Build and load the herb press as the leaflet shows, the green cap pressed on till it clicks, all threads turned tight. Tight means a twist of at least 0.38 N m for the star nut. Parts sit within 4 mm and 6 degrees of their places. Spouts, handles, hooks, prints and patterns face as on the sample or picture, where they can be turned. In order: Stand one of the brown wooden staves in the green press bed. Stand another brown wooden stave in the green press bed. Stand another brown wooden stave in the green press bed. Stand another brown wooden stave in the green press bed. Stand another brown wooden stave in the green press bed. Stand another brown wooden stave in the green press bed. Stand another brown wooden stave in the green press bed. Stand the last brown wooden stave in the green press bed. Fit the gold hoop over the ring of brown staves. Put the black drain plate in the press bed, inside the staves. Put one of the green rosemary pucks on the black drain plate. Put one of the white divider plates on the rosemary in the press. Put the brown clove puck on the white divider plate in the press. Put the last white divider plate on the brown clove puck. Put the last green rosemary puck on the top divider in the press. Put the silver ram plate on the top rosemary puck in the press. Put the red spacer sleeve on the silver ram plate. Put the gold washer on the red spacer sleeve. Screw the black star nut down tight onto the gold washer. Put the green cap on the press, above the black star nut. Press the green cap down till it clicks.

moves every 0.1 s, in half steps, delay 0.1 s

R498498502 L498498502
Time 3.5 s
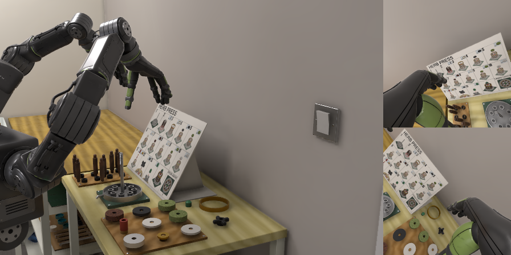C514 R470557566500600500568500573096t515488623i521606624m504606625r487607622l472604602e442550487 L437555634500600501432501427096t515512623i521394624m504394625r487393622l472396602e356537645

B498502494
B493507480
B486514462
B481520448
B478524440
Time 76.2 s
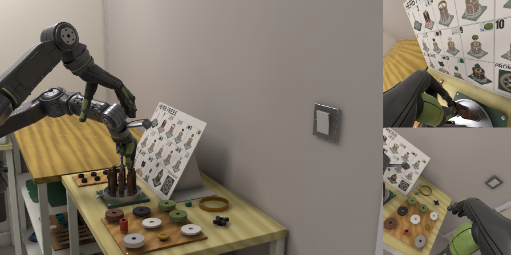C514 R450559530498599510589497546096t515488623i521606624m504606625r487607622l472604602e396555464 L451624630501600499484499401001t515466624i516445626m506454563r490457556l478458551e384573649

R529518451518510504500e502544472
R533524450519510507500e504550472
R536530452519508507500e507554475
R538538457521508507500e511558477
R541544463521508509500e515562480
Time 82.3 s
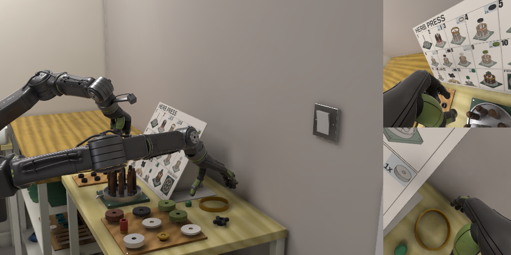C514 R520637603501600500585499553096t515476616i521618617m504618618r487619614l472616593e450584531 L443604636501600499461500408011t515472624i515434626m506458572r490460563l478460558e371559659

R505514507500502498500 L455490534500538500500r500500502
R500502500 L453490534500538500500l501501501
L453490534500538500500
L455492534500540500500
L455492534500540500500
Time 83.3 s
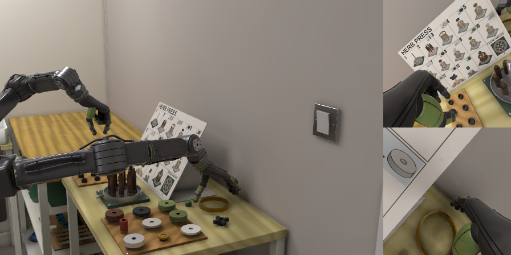C514 R522642606501600500585499552096t515475616i521618617m504619618r487619614l472616593e450587535 L420600655500600500410500457011t515472624i515434626m507457574r490460566l479461560e337568689

L455492534500538500500
L455492534500538500500
L455490532500538500500
L455490532500540500500
L455490532500540500500
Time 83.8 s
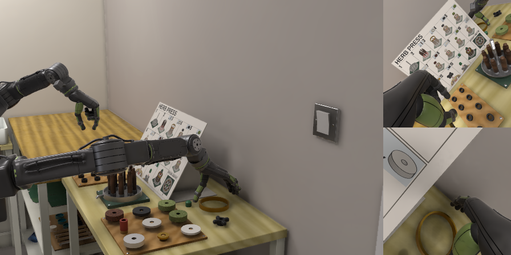C514 R522642606501600500585499552096t515475616i521618617m504619618r487619614l472616593e450587535 L408598664501600500400501491011t515472624i515434626m507457574r490460566l479461560e321577695

L455492534500538500500
L457492533502536500500
L462492529502534500500
L471494520500526500500
L480494512500516500500
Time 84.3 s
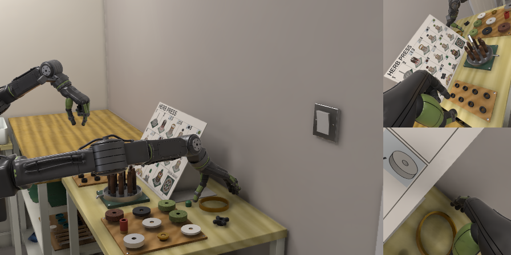C514 R522642606501600500585499552096t515475616i521618617m504619618r487619614l472616593e450587535 L397596673501600500403501526011t515472624i515434626m507457574r490460566l479461560e310584697

L491496505502508502500
R498498498 L496498499
L498498498500500500500
hold
hold
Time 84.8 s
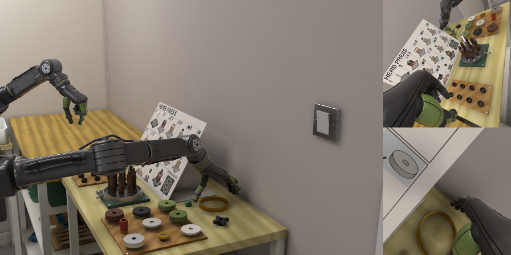C514 R522642606501600500585499552096t515475616i521618617m504619618r487619614l472616593e450587535 L394596675500600500406500533011t515472624i515434626m507457574r490460566l479461560e309585697

hold
hold
R499496496
hold
R498496498
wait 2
R498510502t500504502i500495503m500496503r500495503l500495504
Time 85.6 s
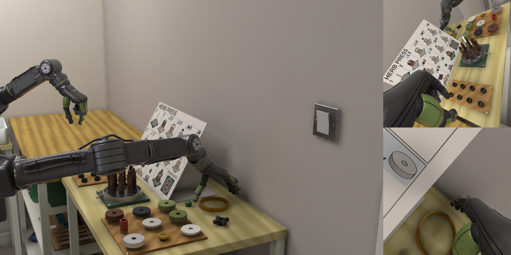C514 R522641605501600500585499552096t515475616i521618617m504619618r487619614l472616593e450587535 L394596675501600500406501533011t515472624i515434626m507457574r490460566l479461560e309585697

R499520504t500505503
R499526504i500495503m500495503r500496503l500495504
R500522500i500497502m500496502r500497503
R498514498t500502501
R499506496m500499501r500498501
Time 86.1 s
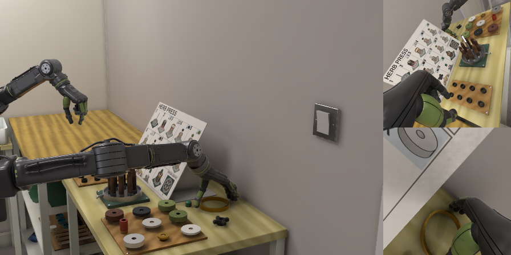C514 R522647607501600500585499552096t515481619i521612620m504613621r488614618l472608600e450590536 L394596675501600500406501533011t515472624i515434626m507457574r490460566l479461560e309585697

Rt500502500i500499500
R498498498t500512503i500493503m500496501
Rt500504501i500499500m500499500
Rt500509503i500496501m500498500
Rt500497500i500499501m500497502r500495503l500493504
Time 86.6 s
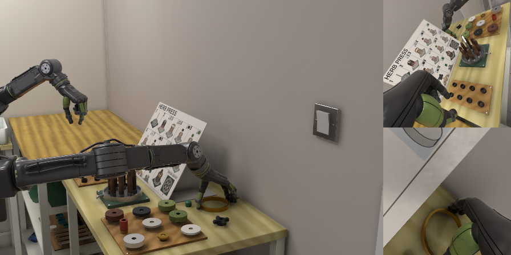C514 R522648606501600500585499552096t515488621i521608622m504610622r488612619l472608600e450590536 L394596675501600500406501533011t515472624i515434626m507457574r490460566l479461560e309585697

Rt500497501i500500501m500497503
Rt500492497i500500501r500495502l500495503
Rt500495498i500498502m500496501r500494501l500495503
R498500498500502500500i500496502m500495500l500495502
Rr500495500l500496502
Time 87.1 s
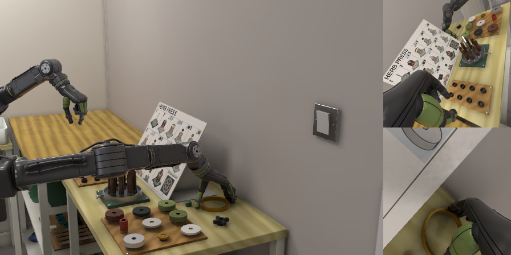C514 R522647606502600500585499552096t515482620i521607624m504606625r488604622l473597606e450590536 L394596675501600500406501533011t515472624i515434626m507457574r490460566l479461560e309585697

R498500498500500500500i500497502m500494501r500495500
Ri500497501m500493501r500495500l500489502
Ri500494501r500495500l500496501
Ri500501500m500494501r500495500l500496501
Rm500495500r500495500l500494500
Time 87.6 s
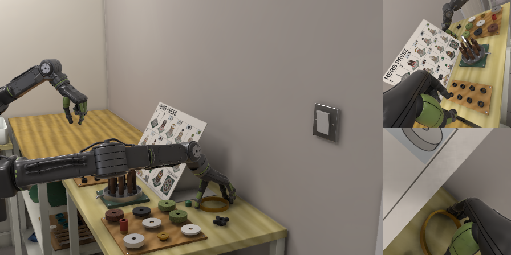C514 R522647607502600500586498552096t515482620i521599626m504600625r488597622l473588609e450590536 L394596675501600500406501533011t515472624i515434626m507457574r490460566l479461560e309585697

Rm500495500r500495500l500493501
Rm500495500r500495500l500495500
Rm500494500r500495500l500496500
Rr500495500l500496500
Rm500494501r500501500l500496500
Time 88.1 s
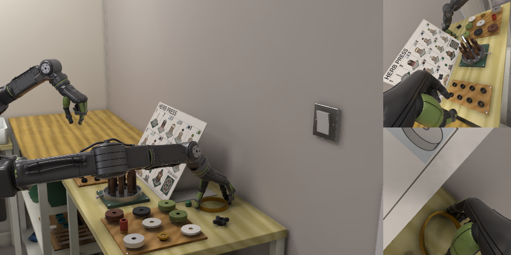C514 R522647607502600500586498552096t515481620i521602625m504596625r488590622l473580609e450590536 L394596675501600500406501533011t515472624i515434626m507457574r490460566l479461560e309585697

Rm500494501r500501500l500496500
Rl500496500
Rm500499500l500496500
Rt500507502i500499500m500499500r500504500l500520498
Rt500511503i500496501m500498500
Rt500514504i500495501m500496500
Rt499510503m500493501r500499500
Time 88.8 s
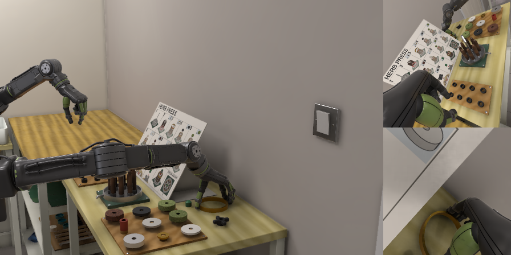C514 R522647606502600500586498552096t515485621i521599626m504595625r488593622l472591608e450590536 L394596675501600500406501533011t515472624i515434626m507457574r490460566l479461560e309585697

Rm500491500
Ri500497501
hold
R498502498
R498496498
R498490498
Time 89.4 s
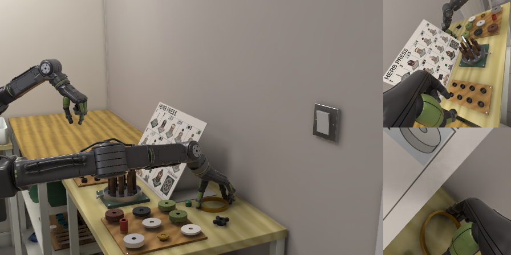C514 R522647606502600500586499552096t515486622i521599626m504596625r488593622l472595607e450590536 L394596675501600500406501533011t515472624i515434626m507457574r490460566l479461560e309585697

R498486498
R498482498
R498486498
Rt499508501
R500494498
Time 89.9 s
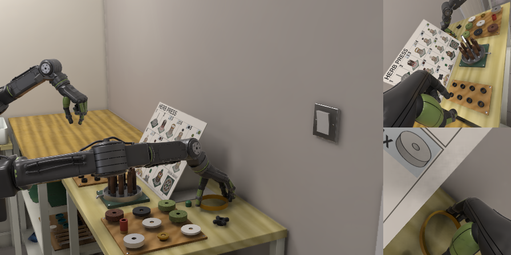C514 R522645606502600500586499552096t515486622i521599626m504596625r488593622l472595607e450589536 L394596675501600500406501533011t515472624i515434626m507457574r490460566l479461560e309585697

hold
R498494500
R494486497t497506501i500496501
R489472494500498500500
R472456482500496500500e496462465
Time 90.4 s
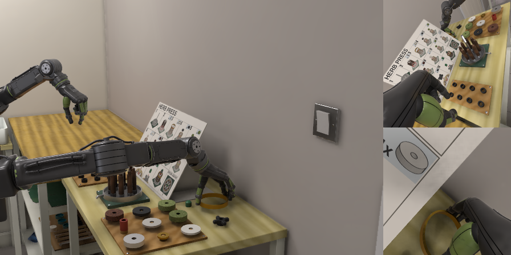C514 R521643606502600500586499552095t516487622i521599626m504596625r488593622l472595607e450588536 L394596675501600500406501533011t515472624i515434626m507457574r490460566l479461560e308585697

R451448471502494502500
R431448459502492502500
R418454451500492500500
R414458448500492500500
R414460450500492502500
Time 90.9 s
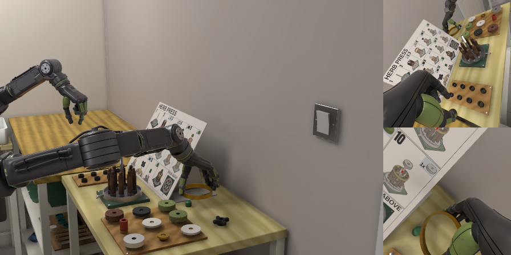C514 R506631597502600500582498557095t515487622i521599626m504596625r488593622l472595607e448577518 L394596675501600500406501533011t515472624i515434626m507457574r490460566l479461560e308585697

R411458452500492502500
R408456460500492502500e471478432
R406452478500490502500e472476450 Le498494498
R407450498500490502500e478476471
R412448523498490502500e488472500 L498498500
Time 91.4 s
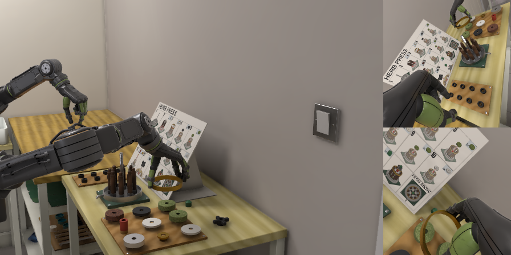C514 R482620587502600500578498563095t515487622i521599626m504596625r488593622l472595607e440571498 L394596675501600500406500533011t515472624i515434626m507457574r490460566l479461560e308584697

R419448546498490502500e495464526
R427452565500492502500e498458548
R432454572500492502500e496458560
R436454574500492500500e495460566
R438454577500492500500e493462570
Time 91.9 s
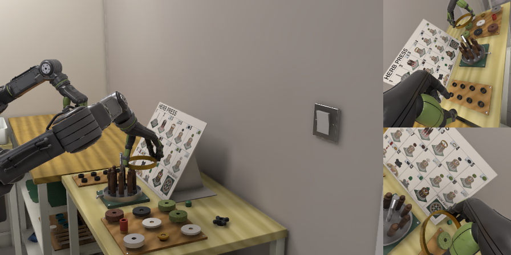C514 R462608601502600499572499569095t515487622i521599626m504596625r488593622l472595607e438561505 L394596675501600500406500533011t515472624i515434626m507457574r490460566l479461560e308584697

R440456577500492500500e491462571
R440464575500492500500e489468571
R445496567502492500500e494482564
R453534554502490500500e501500555
R472562531500490500500m501491500e510514534
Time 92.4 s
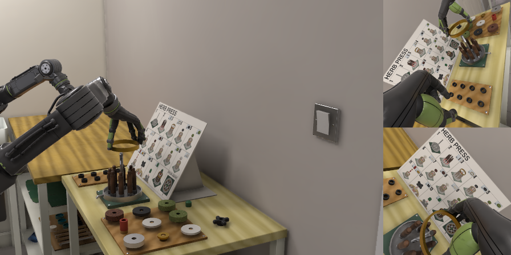C514 R446603621502600499567499574095t515487622i521599626m504596625r488593622l472595607e436553524 L394596675501600500406501533011t515472624i515434626m507457574r490460566l479461560e308584697

R489574509500492500500e516524516
R498560498e513522506
R499536494502498500500e510514501
R499514496
R498502498
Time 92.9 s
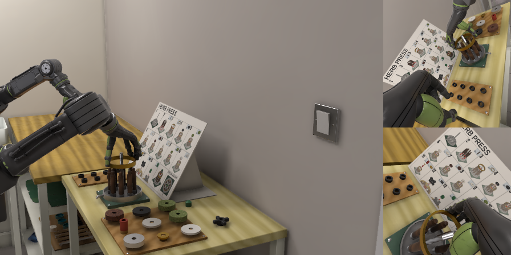C514 R444617624502600500563499578096t515487622i521599626m504597625r488593622l472595607e439557528 L394596675501600500406501533011t515472624i515434626m507457574r490460566l479461560e308584697

hold
hold
R501502494498500498500
R501506492
R501508490498500498500
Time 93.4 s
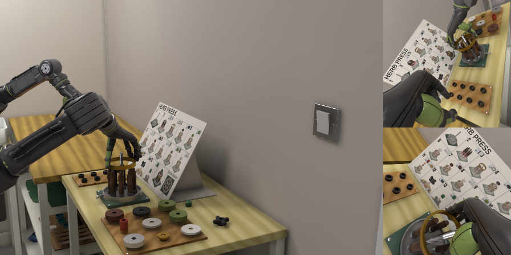C514 R444618623503600499563499578096t515487622i521599626m504597625r488593622l472595607e439557529 L394596675501600500406501533011t515472624i515434626m507457574r490460566l479461560e308584697

R501510490498500498500
R501512494498500498500
R501514496
R498514498
R498512498
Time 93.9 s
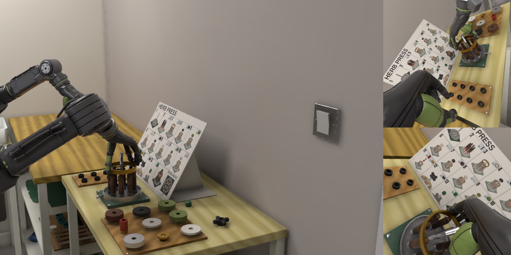C514 R444622622504600498563499578096t515487622i521599626m504597625r488593622l472595607e440558529 L394596675501600500406501533011t515472624i515434626m507457574r490460566l479461560e308584697

R498506498
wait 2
Rt499505501i499497501m501493501
R500498498500498500500t500502500i500499500m500498500
R500498498500500500500t500499500i500501500m500501500r500501500l500501500
Rt500497498i500503499m500503500r500504500l500503499
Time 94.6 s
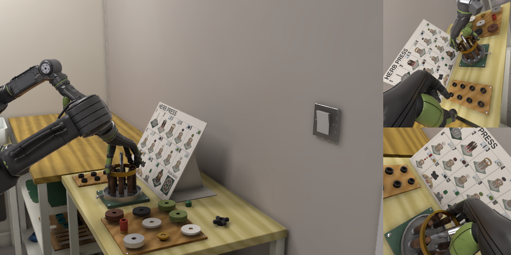C514 R444624623504600498563499578096t516487622i521599626m504597626r488593622l472595607e440559529 L394596675501600500406501533011t515472624i515434626m507457574r490460566l479461560e308584697

R499498496t499495497i500508497m500505500r500506500l500504498
R499496496t500491495i500511495m500517496r500520496l499515491
R499486496t499493497i500513494m500514496
R503478494t500499500i500510495
R520484483500496500500t500503501i500507496l500503498
